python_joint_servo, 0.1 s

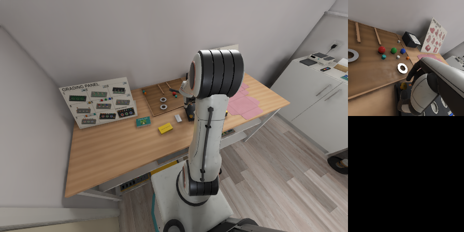R joints 21 17 121 -66 20 76, 582 -244 48, -1 1 -100, 68 -74 -1, 20, tips 24 38 155, 24 96 156, 9 62 105, -14 57 94, -30 55 85. Torso joints 471. Base. Camera 11 126 732, 58 -25 -78, -40 -92 0
arm.servo_j([0.371, 0.298, 2.105, -1.147, 0.351, 1.326])
arm.gripper.move(0.020)
arm.move_thumb(0.024, 0.038, 0.155)
arm.move_index(0.024, 0.096, 0.156)
arm.move_middle(0.009, 0.062, 0.105)
arm.move_ring(-0.014, 0.057, 0.094)
arm.move_little(-0.030, 0.055, 0.085)
torso.move(0.471)
base.move(0.000, 0.000, 0.000)

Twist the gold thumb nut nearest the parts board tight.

arm.servo_j([0.368, 0.323, 2.106, -1.239, 0.342, 1.424])
arm.move_index(0.024, 0.095, 0.156)
arm.move_ring(-0.014, 0.057, 0.093)
arm.move_little(-0.030, 0.055, 0.084)
